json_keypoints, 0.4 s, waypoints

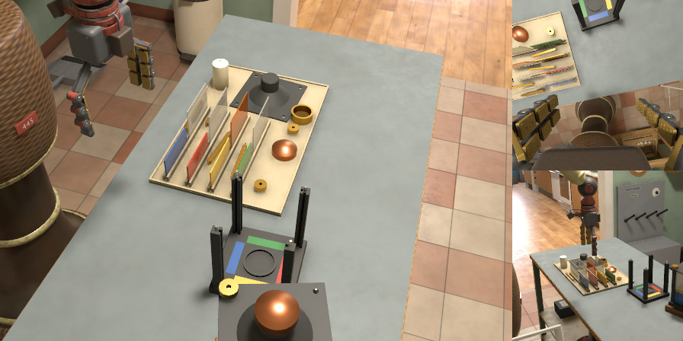R 523 -47 268, 0 0 -100, 0 -100 0, 132. Base. Camera 1057 -581 881, -31 62 -72, 88 47 2
{"arm": {"points": [523.0, -46.8, 388.5, 522.5, 29.0, 268.3, 522.6, -123.0, 268.6]}, "base": [0.0, 0.0, 0.000]}

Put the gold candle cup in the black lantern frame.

{"arm": {"points": [522.3, -46.5, 388.4, 521.9, 29.3, 268.3, 521.9, -122.7, 268.5]}, "base": [58.8, -8.7, 0.000]}
